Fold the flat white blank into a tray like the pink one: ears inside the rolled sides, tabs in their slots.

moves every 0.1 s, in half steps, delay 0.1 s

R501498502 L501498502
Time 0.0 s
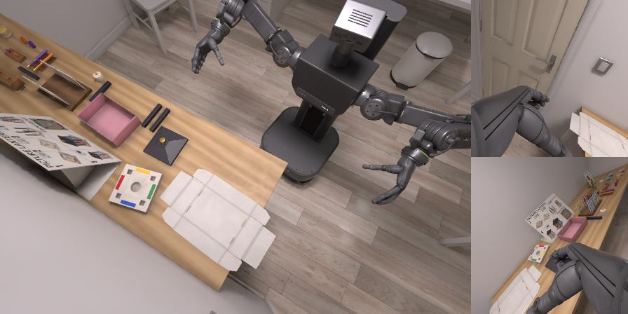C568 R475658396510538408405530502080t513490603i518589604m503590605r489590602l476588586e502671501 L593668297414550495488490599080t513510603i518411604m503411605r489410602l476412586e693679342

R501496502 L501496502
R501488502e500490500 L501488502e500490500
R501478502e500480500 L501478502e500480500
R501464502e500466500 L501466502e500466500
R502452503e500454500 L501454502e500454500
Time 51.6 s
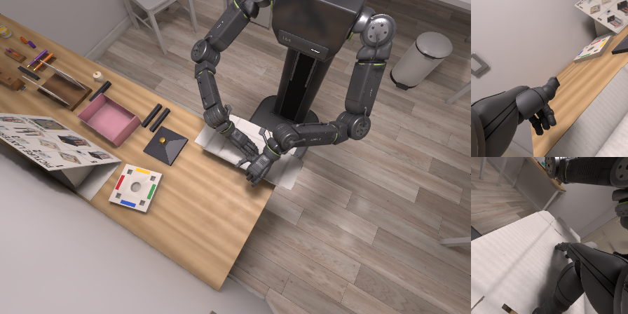C568 R502735359502600499587498451080t514468588i521611591m504622590r487613590l471599577e467692441 L509716319474595484564530571000t561430562i517468593m504467591r492468588l477431592e606701363

R498486501 L517476513494544502500t485537534i501469509m499469510r498472509l501497500e550468466
R492486491i499500500m500500501r499500500 L527468523491562501500t461549533i499475503m500476503r500476503l500488500e569456459
R488490484 L536468534491570501500t457550521i500479501m500479501r500482502l500486498
R488500484 L544470543491570501500t468539508i500481500m500481500r500479501l500486496
R492510491 L549476552492568503500t484527499i500485499m500483500r500482499l500488495
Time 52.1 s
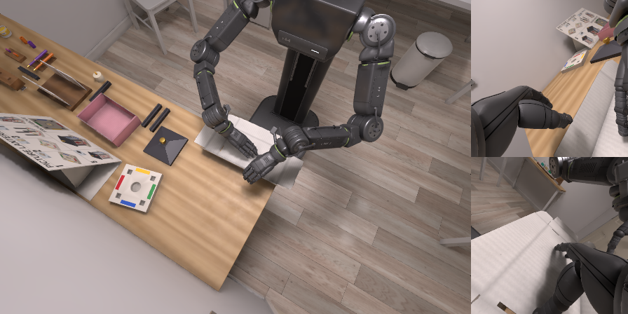C568 R501734357502600499588498452080t513469588i520610592m504622592r487613591l471599577e467691440 L513711323470595489584532543055t524491606i518423606m503424606r490426603l476421590e619693356

R498516497 L553482558495560503500t493514497i500491498r500487499
R501516502 L559490567497554502500i500496499
R503510505500504500500i501500500 L562498579499548506500
R505510508500506500500m500499501 L565506596499544513500
R506510510500506500500i501499501m500499502r500499500 L568516618502540525500
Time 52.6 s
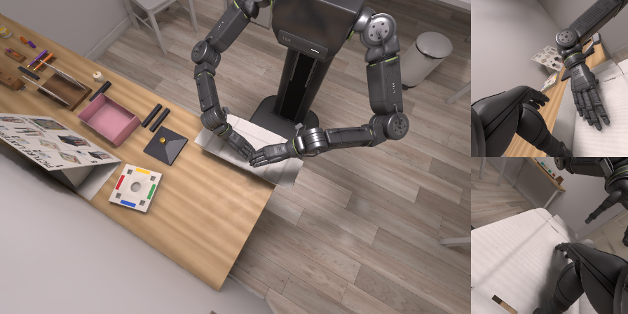C568 R500735357502600499587498451080t512469588i520611591m504623591r487613591l471599577e468691439 L525708336465594498593535506080t513510603i518411604m503410606r489410602l477413586e635687355

R507508512500506500500i501498501m500498502e493502511 L568526637504534536500
Ri502497502m500497503r500498500 L559536645507526545500
Rm501496503r500498501 L545548642508518550500
Ri502496503m501496504r500500501 L523570627508506554500
L503586607507496552500
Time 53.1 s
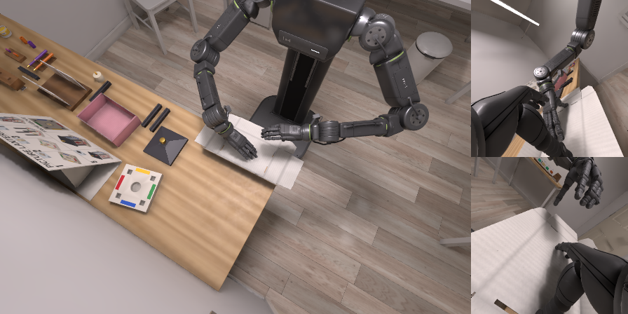C568 R501735358502600498586498448080t510469588i521611591m503622592r487611591l471599577e466691441 L535714364441580509579560488080t513511603i518411604m503410606r489410602l477412586e653692370

L492592581507488545500
L489580557505486535500
L493552533502490522500
hold
hold
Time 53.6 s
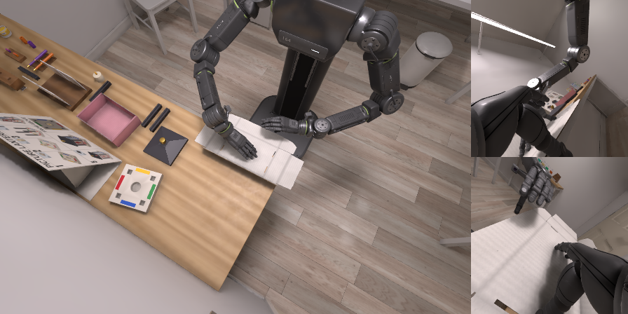C568 R501735358502600498586497448080t510469588i521610592m503622592r487612591l471599577e466691441 L533729378421560507560580495080t513511603i518411604m503410606r489410602l477412586e648712400

hold
hold
R502512506 L489496490499496498500
R502514506 L476492477499494498500
L471484469
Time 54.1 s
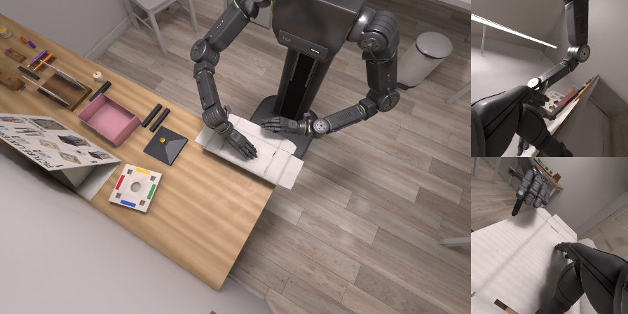C568 R501735358502600498586497448080t510469588i521610592m503623592r487612591l471599577e466691441 L532729376420560506560580496080t513511603i518411604m503410606r489410602l477412586e647712399

L475476468
L484466479500498500500
Ri499501500m500499500r500500499 L493458488
Rm501501497 L495450492t496498501
Ri499500500m501502496 L493448488t494497501
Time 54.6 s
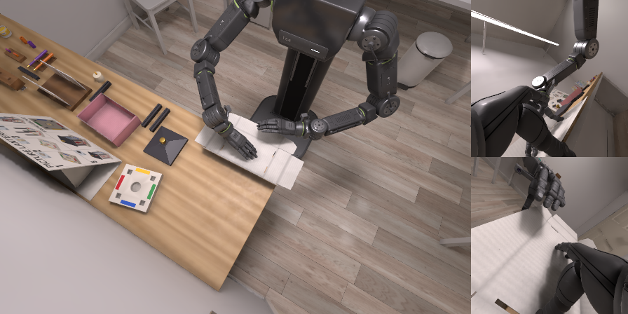C568 R501735358501600498586498448080t509469588i520612591m503623591r486612590l471599577e466691441 L528723372421561504561579497080t517514602i518411604m503410606r489410602l477412586e646710392

Ri500499501m502499499 L488448481t494495501e502470440
Ri501498502m502498502r501500500 L484452475t494494502
Ri502496504m500498503r502500501 L480458468t494494502
L478466462
L476474458t497495501
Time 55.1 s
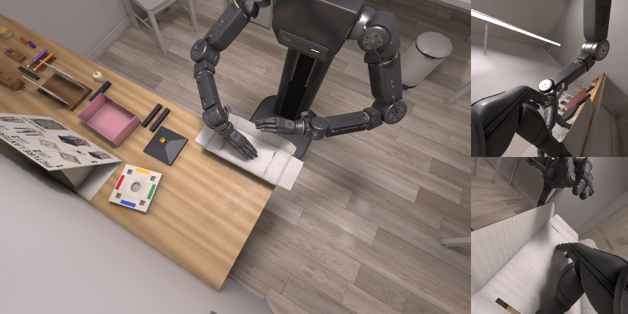C568 R501735358501600499586498448080t510469588i520611591m504623590r488613590l471599577e466691441 L525714367421561504560580497080t511511603i518411604m503410606r489410602l477412586e645705380

L475484457t498495501
L474494459
L477502460
L479510466
L481512470
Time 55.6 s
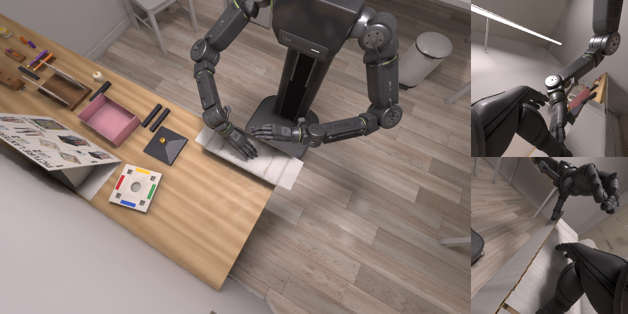C568 R501735358501600498586498448080t510469588i520611591m504623591r488613590l471599577e466691441 L521712358420560505560580497080t513510603i518411604m503410606r489410602l477412586e639706377

L485514476
L489514483
L494510490
L498504497
L504492510
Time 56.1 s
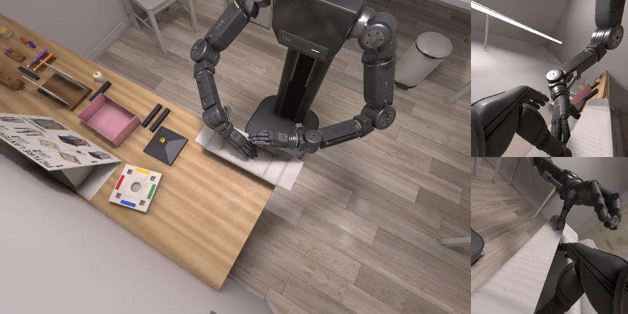C568 R501735358501600498586498448080t509469588i520611591m504623591r488613590l471599577e466691441 L519715355421561505561580497080t513508604i518411604m503410606r489410602l477412586e636708377

L511484521t497499499
Ri501499500r499499500 L519480538e535482495
Ri502499501m499498503r498498500 L527484549t498500499
Ri502498501m498497503r497498501 L531494556t498500500
Ri503497503m498496505 L531504556t499500500
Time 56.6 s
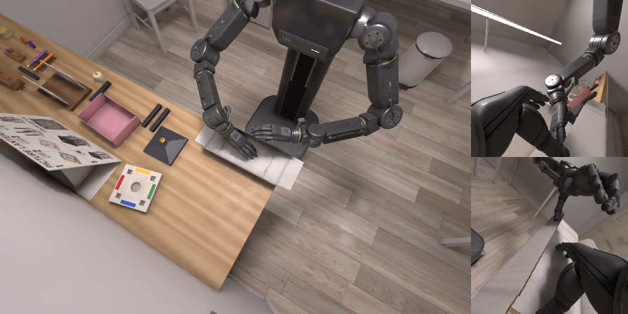C568 R501735358501600499586498448080t510469588i520612591m504623591r486612590l471599577e466691441 L523712362421561504561580497080t510507603i518411604m503410606r489410602l477412586e642705377

Ri503496503m498495505r498498502 L523506540t501500500
Ri504495504m498494505r500499502 Lt502502500
Ri503495504m498496503r502499502 L503502508t503504500
hold
hold
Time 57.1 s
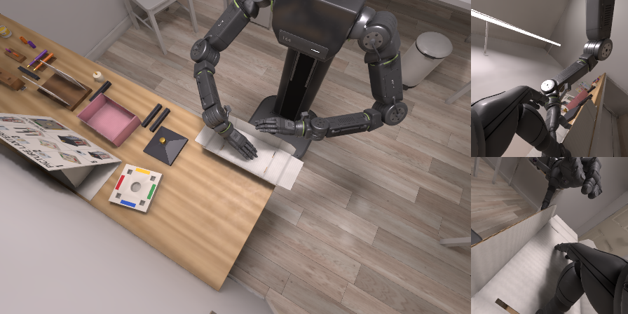C568 R501735358502600498586497448080t510469588i521610592m503623592r486612592l471599577e466691441 L525713367420560504560580497080t512510603i518411604m503410606r489410602l477412586e645705380

hold
Ri499501498m500500499r501501498 L540508477501496497500
Ri498505495m501500498r501504495 L582516453501490494500
Ri498507493m501500498r501506493 L614522433500486493500e577476551
R502512503i499507493m500498500r501502497 L616522429499486491500
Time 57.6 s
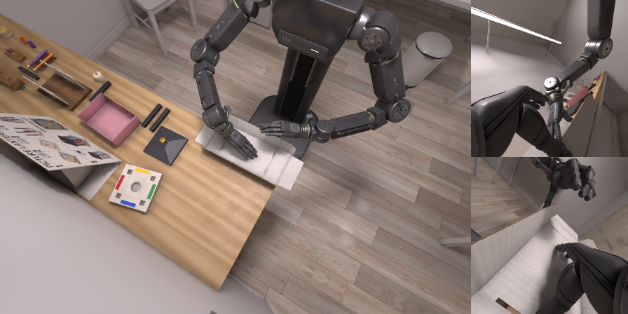C568 R501735358501600499586498449080t509469588i520613590m504623590r487615588l471599577e466691441 L535715361422562501562578500080t513510603i518411604m503410606r489410602l477412586e652703385

Ri500506493m500497503r500498502 L574518430
Ri502503497m500496506r500497504 L524512433500498496500
L477506441501506497500
Ri501494505m500498502r499498502 L450504451501510497500
Rm499496503r499496503 L433504469498512497500
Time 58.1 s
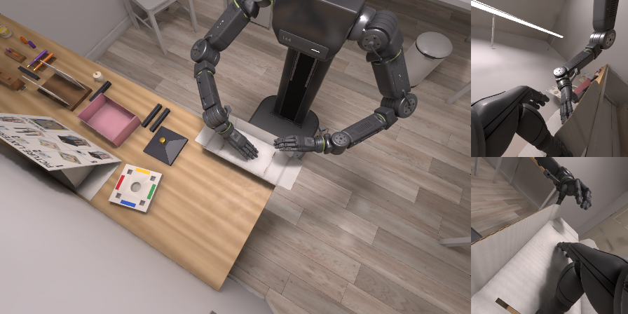C568 R501735358501600499586498449080t510469588i521615588m504624591r487614590l471599577e467691441 L541718348424565501565576500080t513511603i518411604m503410606r489410602l477412586e652703383

Rm499495504r499495504 L426504488498512497500t499500500
Ri501500500m499494505r499495504 L425504509498512497500e438508459
Ri501504497m499493505r499495504 L430504528501512497500e448506467
Ri501506494r499496503 L442504544501512497500
Ri500506493m498493505 L456504554499512498500
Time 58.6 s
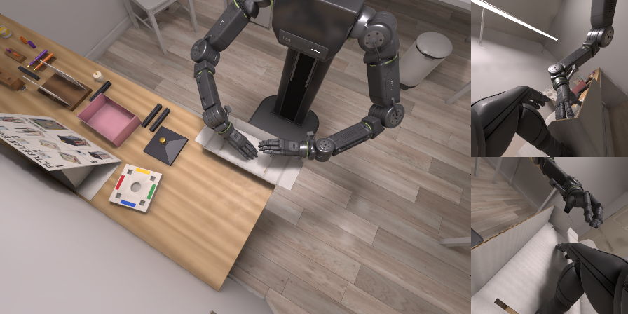C568 R501735358501600498586498449080t510469588i521615588m504622592r486612591l471599577e467691441 L527719349426566508566575494080t512512603i518411604m503410606r489410602l477412586e640705375

L472502558t500498501
L486502553
L494500539500502500500
L499500517
L502498485
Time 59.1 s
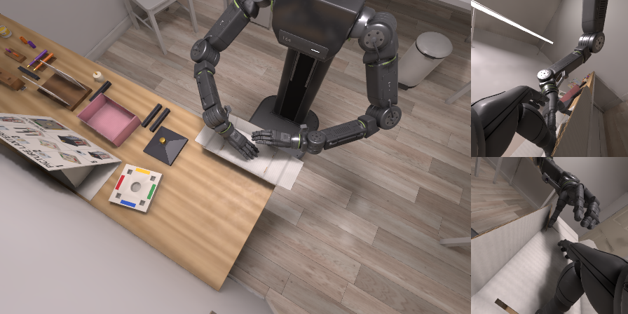C568 R501735358501600498586498449080t510469588i521619583m503622592r486612591l471599577e467691441 L523719358426567510566574491080t512510603i518411604m503410606r489410602l477412586e639705376

L507498458500498500500
L519496441501492502500
L537496439501488502500t501501500
L555494449501486502500
L565492457500486500500e548484512
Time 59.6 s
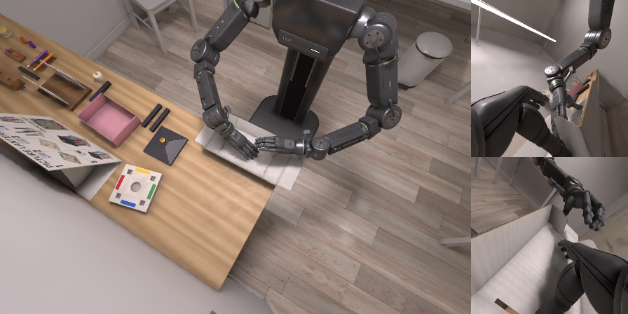C568 R501735358501600498586498449080t510469588i521619583m503622592r486612591l471599577e467691441 L528719348425566507566575495080t513510603i518411604m503410606r489410602l477412586e641705376

L557478445498486494500e545464486
L539464423499484487500e534444453
L514456406499480479500
L494460400501476476500
L474464398502468473500
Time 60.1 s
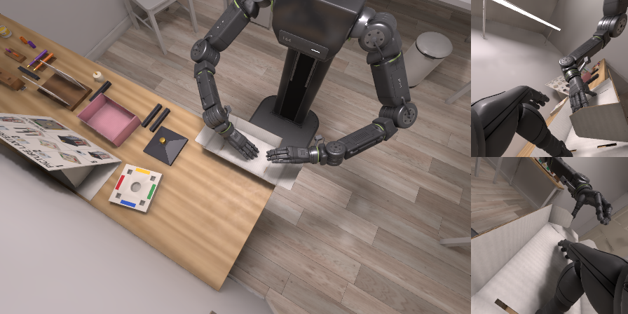C568 R501735358501600498586498449080t510469588i521619583m503622592r486612591l471599577e466691441 L536713332432573498573568503080t513510603i518411604m503410606r489410602l477412586e647694367

L461468397503464475500
L448474398502468480500
L435486404500476486500
L417506417
L412528435
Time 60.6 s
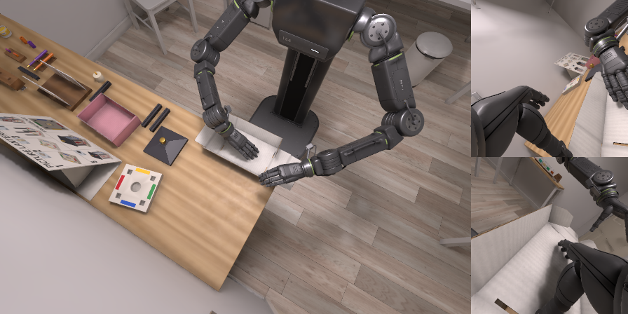C568 R501735358501600498586498449080t510469588i521619583m503622592r486612591l471599577e466691441 L526709311444582487579558519080t513510603i518411604m503410606r489410602l477412586e635684353

L441552471
L481564507
L517554539498502501500
L531532556499508503500
L528514570499514503500
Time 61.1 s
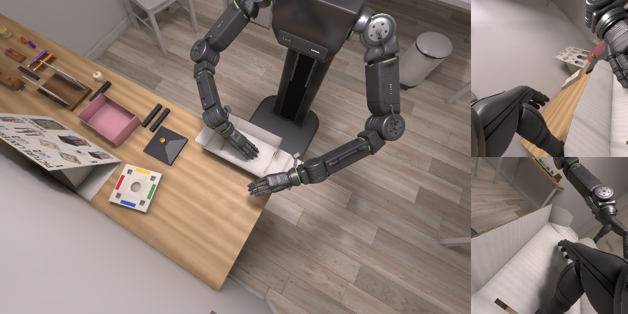C568 R501735358501600498586498449080t510469588i521619583m503622592r486612591l471599577e466691441 L521719312444582487580558518080t513510603i518411604m503410606r489410602l477412586e629690355

L516508578499520503500
L496504580499524503500e514512515
L479504579500524504500e496516512
L459504571500524504500e474520507
L446504557500524504500e454524506
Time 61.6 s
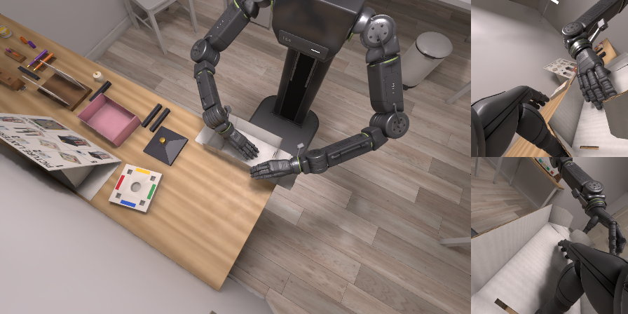C568 R501735358501600498586498449080t510469588i521619583m503622592r486612591l471599577e467691441 L520721327441580496580560506080t512510603i518411604m503410606r489410602l477412586e632693359

L438504537500524504500
L435502520499522503500
L437500502499516503500
L444500490
L462500489
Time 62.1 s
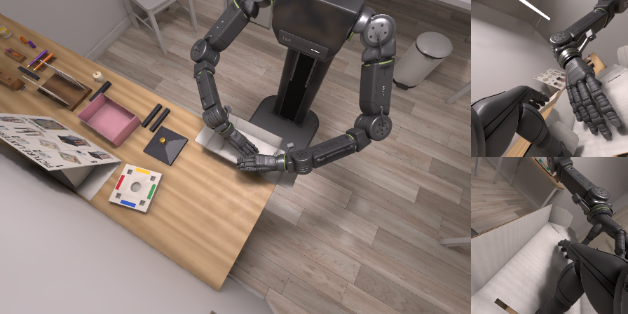C568 R501735358501600498586498449080t510469588i521619583m503622592r486612591l471599577e467691441 L507721331439579504579561495080t513511603i518411604m503410606r489410602l477412586e618697359

L484500494
L518498505500498500500
L545498514500494500500
L563498510501486497500
L571498496501480497500
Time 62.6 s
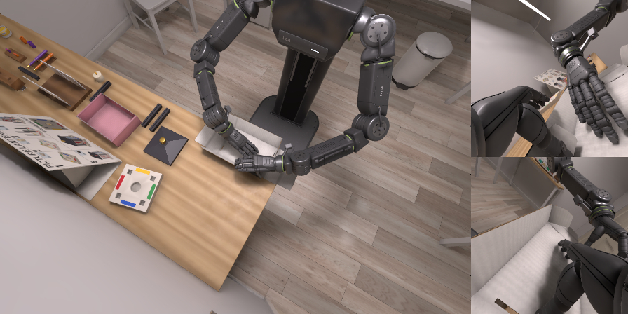C568 R501735358501600498586498449080t510469588i521619583m503622592r486612591l471599577e467691441 L511721332439579502579561497080t513511603i518411604m503410606r489410602l477412586e623696359

L568496473500478496500
L561498459501478497500e556476498
L548504463500484507500e536504515
L536514478500490519500e519538542
L522522491497496525500e500562559
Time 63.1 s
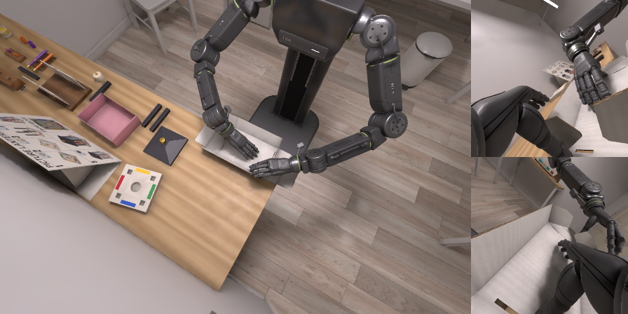C568 R501735358501600498586498449080t510469588i521619583m503622592r486612591l471599577e467691441 L523721326437578494577563508080t513511603i518411604m503410606r489410602l477412586e634695361

L517524497497498525500
L509518499497498518500
L506512501t499500500
L498512501
Lt498504499
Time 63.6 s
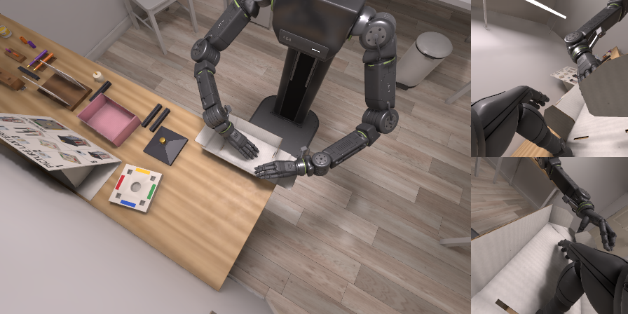C568 R501735358501600498586498449080t509469588i521619583m502622592r485612591l471599577e467691441 L525723325429570492570571508080t514506605i518411604m503410606r489410602l477412586e633703369

Lt498506498
hold
R499494503t503505506i497486511m501468514r504478511l506497503 Lt498508497
R499462503501504497500t503510509i497480515l506491507 Lt497508497
R494434494497514495500t503511510i498482513l504490508 Lt497509497
R490422480492532491500t501508506i499486509l501496503 Lt497510496
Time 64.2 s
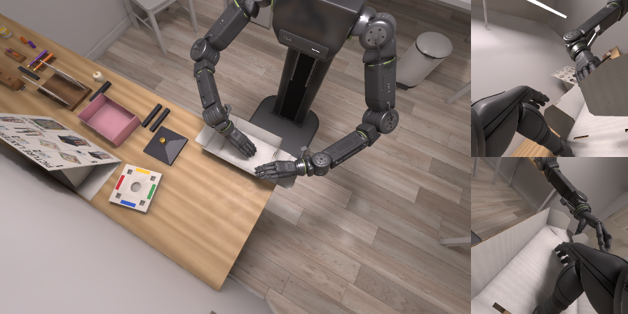C568 R501730358503600498585496447080t512477596i518601597m503594604r489592602l476591583e465690441 L525723325429570493570571508080t514507605i518411604m503410606r489410602l477412586e633702369

R488422463486554485500t500505503i499488507l500497502 Lt496511496
R488434451481574481500t500504502i500495503
R485450446478586481500t500506503i500495503 Lt496511496
R485468446480588484500t500508504 Lt496511495
R489482448481588488500t500513503i500490503m500494500 Lt496512495
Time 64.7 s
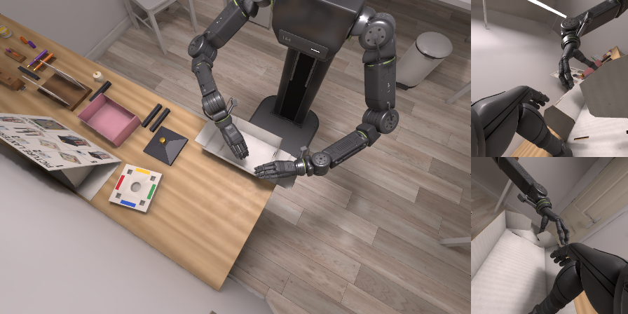C568 R499718348509598483548481415080t513486602i518590604m503590606r489590602l477587586e464691445 L525723325429570493570571508080t513508604i518411604m503410606r489410602l477412586e633702369

R491494451484592494500t500501500i500499501m500499500
R493500455486590497500t500499500 Lt496513495
R494504461487584499500t500497500m500503500
R495520470494566502500 Lt496513494
R496546479503542501500 Lt496514494
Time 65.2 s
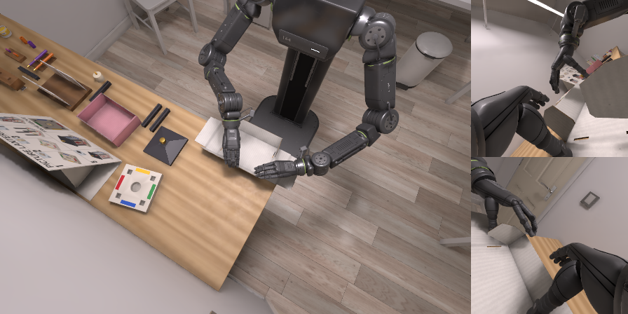C568 R497718339498596472492472404080t512489603i518589604m503589606r489590602l476587586e476701442 L525723325429570493570571508080t513508604i518411604m503410606r489410602l477412586e633702369

R500560493508520502500
R508554505507506500500 Lt495515493
R511536517
R514522522 Lt495515493
R514514522 Lt495516493
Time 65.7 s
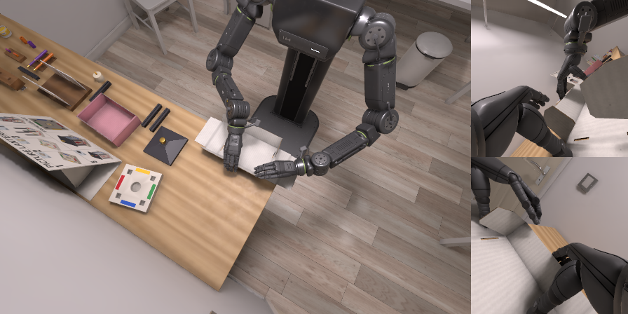C568 R498727340496597475484475405080t512490603i518590604m503590606r489590602l476587586e480705443 L525723325429570493570571508080t513509604i518411604m503410606r489410602l477412586e633702369

R512510519 Lt495516492
R507514512
R504516507i500497501
R502518503 L500506500t495517492
Ri500497501 L501496502
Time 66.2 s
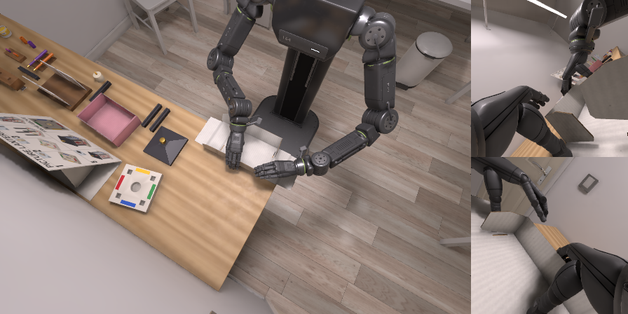C568 R499728342496597475484475405080t512490603i518590604m503590606r489590602l476587586e481706445 L525722325429570492570571508080t513509604i518411604m503410606r489410602l477412586e633702369

L524486516
L564482542
Rt501500500 L604482571
L627480592499500503500t502499501e636472573
L631484599499500503500t503492504e632468589
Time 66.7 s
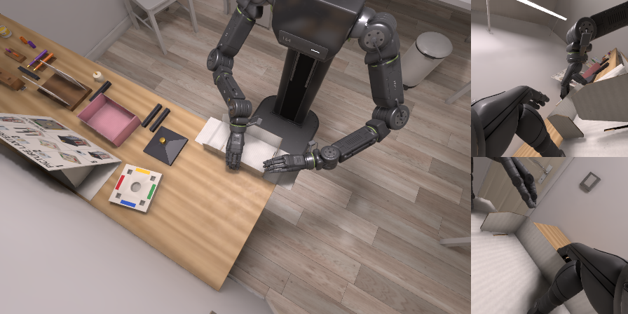C568 R499729342496597477484477404080t511489603i517588604m503590606r489590602l476587586e481706445 L539720334429570492569572508080t509520599i518411604m503410606r489410602l477412586e649700376

Ri501498500 L623488597500500504500t504491504e616470602
Rt503500500i501497500 L606492589500498504500
Ri500497501 L586496580499496506500t501496502
Ri500497501 L568520570499486506500
Rt504500500i500496501 L552558564498470508500
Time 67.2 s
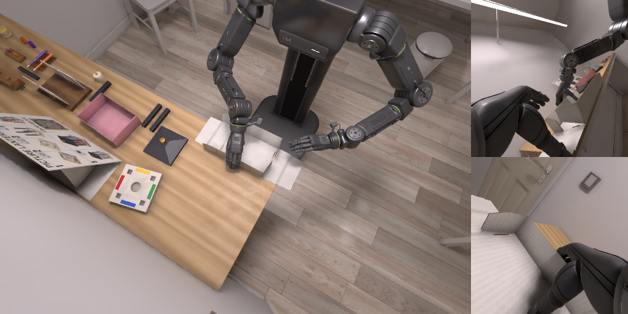C568 R499729342496597477484477404080t511490603i518585605m503590606r489590602l476587586e481706445 L560718351427567489566574510080t512511603i518411604m503410606r489410602l477412586e668696398

Rt504500500i500495501 L537586555498458511500e461562690
L522596543498454511500
Ri499496501 L512580530498462508500
Rt504500500i499496501 L503550517499476503500
Rt504500500i499496501
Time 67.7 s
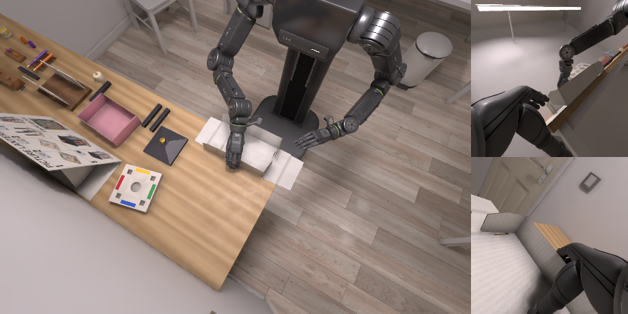C568 R499729342496597477484477404080t512490603i517581606m503590606r489590602l476587586e481706445 L565734359428561468556579526080t512510603i518411604m503410606r489410602l477412586e656707431

hold
Rt505500500i500497501
Rt505501500
Rt506501500
Rt506502500
Rt506504501
Rt504504501
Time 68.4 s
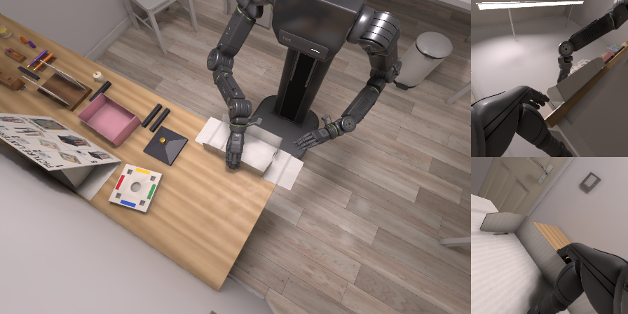C568 R499729342496597477484477404080t512489602i517581606m503590606r489590602l476587586e481706445 L565735359429562467556578527080t512510603i518411604m503410606r489410602l477412586e656707432

Rt507504501 L501502502498500501500
Rt502504501 L497532499498488504500
Rt504504501 L490572499495476508500
Ri500497501 L481590493497470507500e383544562
L473586484498474504500
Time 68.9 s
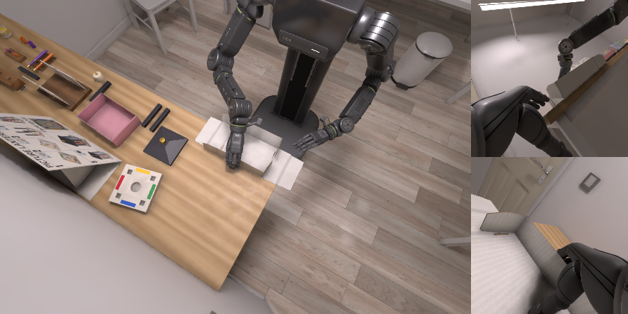C568 R499729342496597477484476404080t511490602i517581606m503590606r489590602l476587586e481706445 L565742358430559461552580529080t512510603i518411604m503410606r489410602l477412586e644712440

Rt503504501 L470558467500482500500
R501510502t505503501i500495501 L468534454499488498500
Rt504504501 L472506456
L480482468
L491464482502502499500
